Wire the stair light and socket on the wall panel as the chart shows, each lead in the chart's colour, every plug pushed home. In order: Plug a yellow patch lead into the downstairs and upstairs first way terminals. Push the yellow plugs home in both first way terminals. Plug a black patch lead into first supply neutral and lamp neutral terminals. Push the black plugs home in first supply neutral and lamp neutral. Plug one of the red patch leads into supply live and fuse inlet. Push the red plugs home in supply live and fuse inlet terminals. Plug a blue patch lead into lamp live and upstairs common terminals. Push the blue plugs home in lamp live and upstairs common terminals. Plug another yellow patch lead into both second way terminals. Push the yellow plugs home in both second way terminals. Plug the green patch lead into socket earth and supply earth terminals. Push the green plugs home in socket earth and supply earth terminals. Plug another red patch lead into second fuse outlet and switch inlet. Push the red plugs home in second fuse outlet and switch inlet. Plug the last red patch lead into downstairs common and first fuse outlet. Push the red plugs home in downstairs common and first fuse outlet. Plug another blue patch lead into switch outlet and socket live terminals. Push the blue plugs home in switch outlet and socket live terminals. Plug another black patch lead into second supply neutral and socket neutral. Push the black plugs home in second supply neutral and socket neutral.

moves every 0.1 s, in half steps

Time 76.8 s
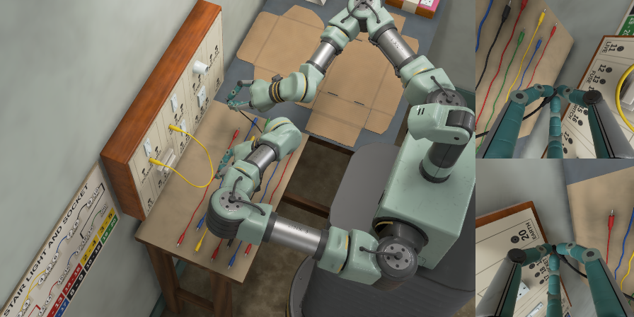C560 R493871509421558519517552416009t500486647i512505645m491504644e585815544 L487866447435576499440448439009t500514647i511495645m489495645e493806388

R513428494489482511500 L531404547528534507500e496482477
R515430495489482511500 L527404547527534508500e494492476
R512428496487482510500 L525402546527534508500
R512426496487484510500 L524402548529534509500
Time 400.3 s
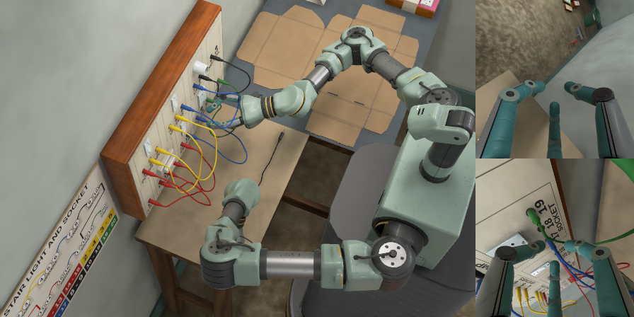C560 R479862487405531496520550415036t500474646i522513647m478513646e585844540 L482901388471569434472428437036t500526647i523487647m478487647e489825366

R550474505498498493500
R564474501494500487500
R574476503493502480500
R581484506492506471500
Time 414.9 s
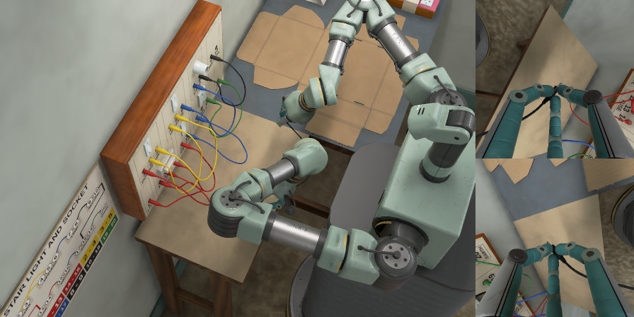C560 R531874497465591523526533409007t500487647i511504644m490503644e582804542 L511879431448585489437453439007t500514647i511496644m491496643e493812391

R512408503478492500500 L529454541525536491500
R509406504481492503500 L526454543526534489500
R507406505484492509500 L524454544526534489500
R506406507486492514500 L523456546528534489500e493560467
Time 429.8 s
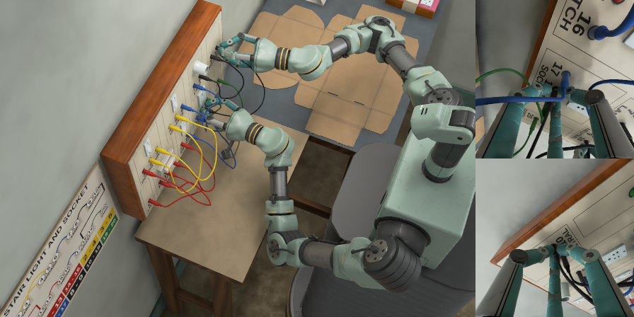C560 R486827520403507525480540410007t500490645i511507646m490506646e597841546 L474864495417510555449446433016t500515646i515492646m485493646e530884398

R499500497t500497500i502501500m498501500 L502496494t500505501i503495499m497495500
R502498494t500497500i503502500m498502499 Lt500505502i500500501m500499501
Ri503501500 Lt500505502
R509494495i501500500 L505496493t500505502
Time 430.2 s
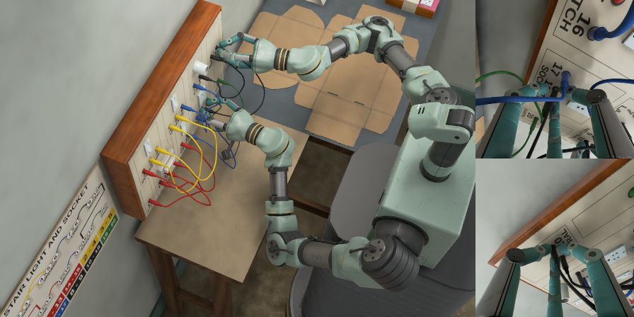C560 R486827520403507525480540410014t500486646i513508646m488508645e597841546 L474864495417510555449446433021t500517646i516490647m484490647e530885398

R509496495t500500499 L507496494i499501500m501501500
R514496492 L512496492t500503501
R520496488t500499500 L520496488t500499500
R524496488 L525496486t500498499
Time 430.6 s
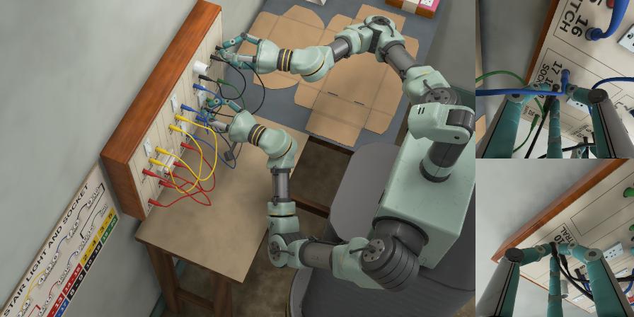C560 R488827519403507525480540410014t500486645i513508646m487508645e598841546 L476864494417510555449446433022t500520647i516491647m485491647e531886398

R521496489t500498501i501501501m499500501 L525496486t500497499
R514496492t500498501i502501501m498501501 L519496490
R507498494t500498501 L511498494t500499500
Rm498501500
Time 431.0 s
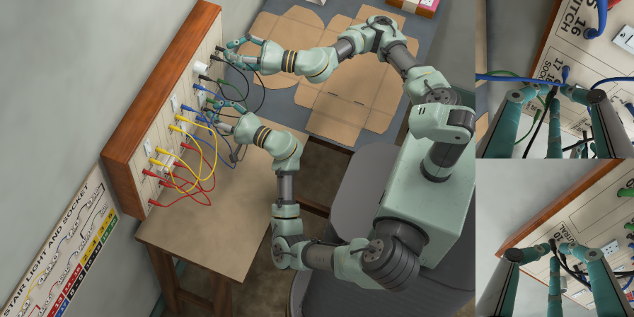C560 R491827518403507525480540410018t500483646i515509646m486509646e599841546 L479864492417510555449446433020t500518647i516491647m485491647e533888397

Rt500498500
Rt500499500m499500500
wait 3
L498498499t500497500i497502500m502502500
L495500502t500495500i495503500m504503500
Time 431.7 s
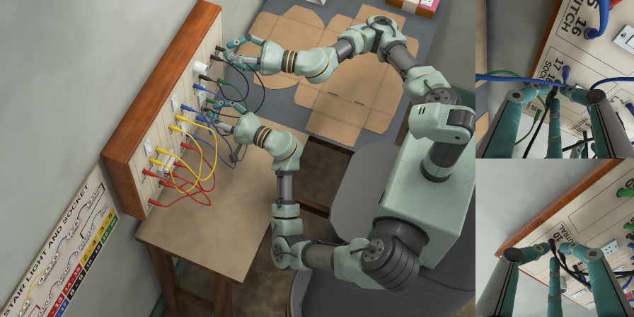C560 R491827518403507525480540410019t500482646i515509646m485509646e599842546 L479864492417510555449446433017t500516647i515492647m485492647e534888397

L492500503t500495500i495503500m504503500
L492500503t500495500i495503500m505503500
L495500502t500495500i495503500m505502500
L496500500t500499500m503501500
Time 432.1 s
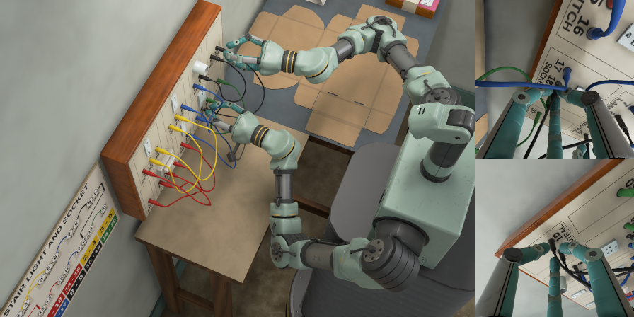C560 R491827518403507525480540410019t500482646i515509646m485509646e599842546 L478864493417510554449446433008t500511647i511494648m489494648e533887397

L498498499t500490495i486508492m514508492
R501496498 Lt500479488i474515480m526515481
L498498499t500473482i466519470m533519471
Lm532518472
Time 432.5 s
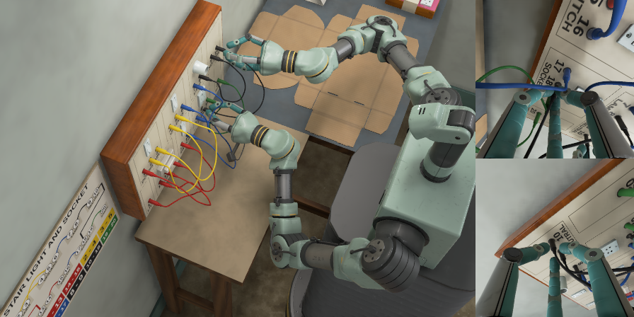C560 R491827518403507525480540410019t500482646i515509646m485509646e599841546 L478864493417510554449446432004t500509646i509495647m491495647e533887397

hold
Li467518472
Lt500475484
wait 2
L497498501
L495498502
L490498503
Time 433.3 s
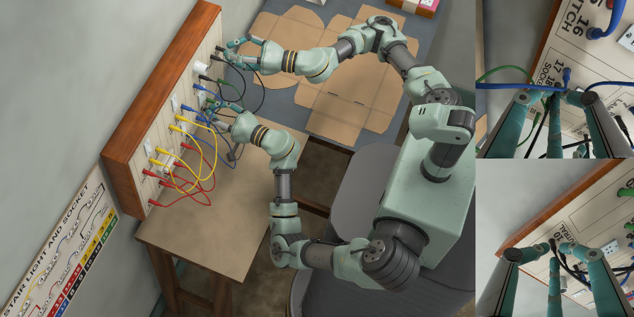C560 R491827518403507525480540410019t500482646i515509646m485509646e599841546 L477864493417510554449446433004t500509646i509495647m491495646e533887398

L485498505
L482498508
L477498508
L476500508
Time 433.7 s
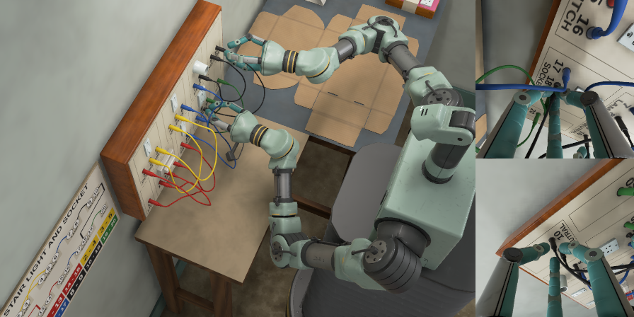C560 R491826517403507525480540411019t500482646i515509646m485509646e599841546 L477864494417510555449446433004t500509645i509494647m491494646e532886398

L475500509
L477500508
hold
hold
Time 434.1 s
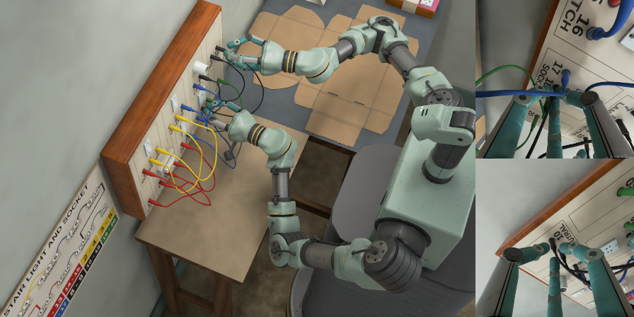C560 R491827518403507525480540410019t500482646i515509646m485509646e599841546 L476864494417510555449446433004t500509645i509494647m491494646e531885398

hold
L488500504m531519474
L493500502t500481488i473516478m525515480
L496500500t500495496i488507491m510507492
L500500500t500507500i503498498m496498499
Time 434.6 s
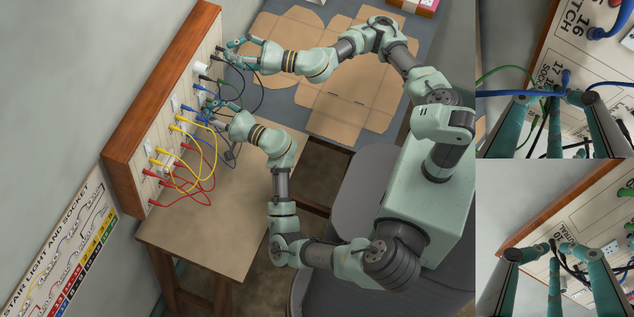C560 R491827518403507525480540410019t500482646i515509646m485509646e599841546 L476864494417510555449446433006t500510645i510495646m490495646e531886398

Lt500509501i506496500m493496501
L501498498t500509502i507496501m493496502
L509496495
L515494489t500501500i502499500m499499500
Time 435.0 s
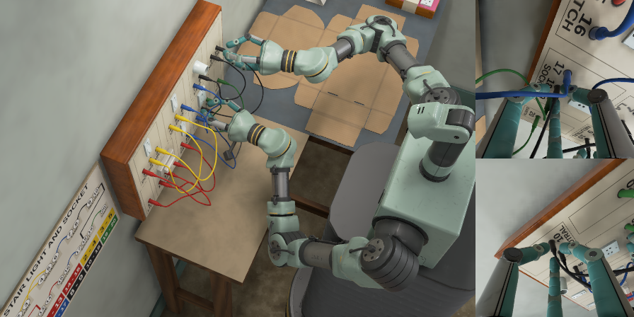C560 R490827518403507525480540410019t500482646i515509646m485509646e599841546 L476864494417510555449446433022t500520647i516491647m484491647e532886398

L522496487t500499500
L522498487
L519498490t500499500
hold
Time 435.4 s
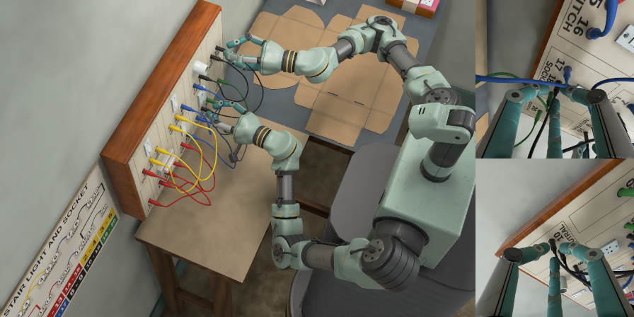C560 R491827518403507525480540410019t500482646i515509646m485509646e599841546 L479864493417510555449446433020t500518647i516491646m484491646e534888397

L504496495
hold
hold
R501496496499494497500t500491500i508505500m492505500 L501496496499504497500t500509500i507496500m492496500
R501496496498488495500t500483500i516509500m485509500 L500496496498510493500t500517500i515491500m485492500
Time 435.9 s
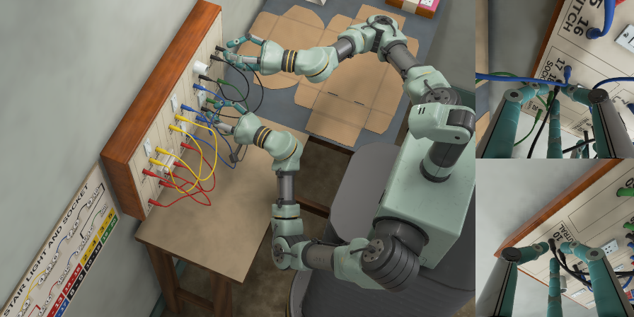C560 R491827518403508523482540410028t500478646i518511646m481511646e600841546 L480864493418511556448447434028t500523647i519489646m481489646e534888397

R502496501497480492500t500482500i517510500m484509500 L498494493495518490500t500518500i516491500m484491500
R502496501495474490500t500488500 L498494493495524485500
R503494503494468487500i506503500 L499492491492530482500
R506492502495464485500 L499490491492532482500
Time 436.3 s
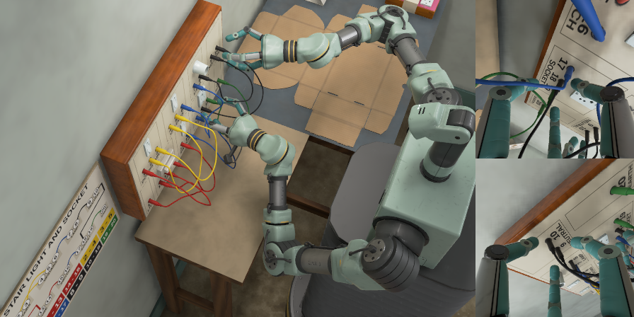C560 R491827518401515506500537407059t500462646i533519647m468518646e606835550 L480864492429521567433450445059t500538647i532482646m468481646e528886392

R509490506494466487500 L500488485493528484500
R512488509495474490500 L502488479494522487500
R519484512496482494500 L510482474497514490500
R525478512 L519476467498508495500
